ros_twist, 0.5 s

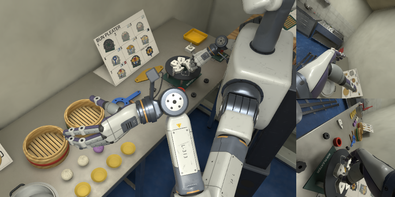R 309 -459 107, 50 -22 -84, 38 92 -1, 33, tips 15 14 124, 15 79 125, 6 44 74, -10 39 63, -22 40 56. L 439 473 667, 98 -4 -22, -3 -100 4, 96, tips 15 12 123, 21 -106 124, 4 -106 125, -13 -107 122, -28 -104 102. Base. Camera 158 839 1220, 20 -64 -74, -94 -35 4

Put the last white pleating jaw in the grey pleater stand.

right_twist: {linear: {x: -0.005, y: 0.222, z: -0.021}, angular: {x: 0.00, y: -0.01, z: -0.06}}
right_gripper: {position: 0.037}
right_thumb: {thumb_x: 0.000, thumb_y: 0.000, thumb_z: 0.000}
right_index: {index_x: 0.000, index_y: 0.000, index_z: 0.000}
right_middle: {middle_x: 0.000, middle_y: 0.000, middle_z: 0.000}
right_ring: {ring_x: 0.000, ring_y: 0.002, ring_z: 0.003}
right_little: {little_x: 0.001, little_y: 0.000, little_z: 0.003}
left_twist: {linear: {x: 0.000, y: 0.000, z: 0.000}, angular: {x: 0.00, y: 0.00, z: 0.00}}
left_gripper: {position: 0.096}
left_thumb: {thumb_x: 0.000, thumb_y: 0.000, thumb_z: 0.000}
left_index: {index_x: 0.000, index_y: 0.000, index_z: 0.000}
left_middle: {middle_x: 0.000, middle_y: 0.000, middle_z: 0.000}
left_ring: {ring_x: 0.000, ring_y: 0.000, ring_z: 0.000}
left_little: {little_x: 0.000, little_y: 0.000, little_z: 0.000}
cmd_vel: {linear: {x: 0.000, y: 0.000}, angular: {z: 0.000}}
